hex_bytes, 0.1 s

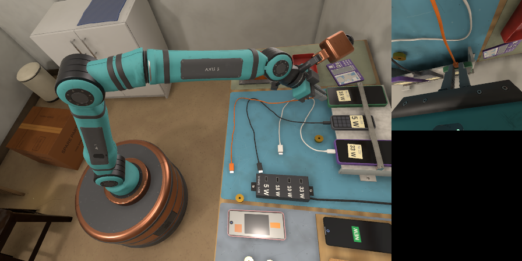R 269 679 490, 71 70 -11, 15 0 99, 11. Camera 1568, -20 84 51, 97 24 0

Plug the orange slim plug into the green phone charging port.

7FD8007FB8017F6800BF7
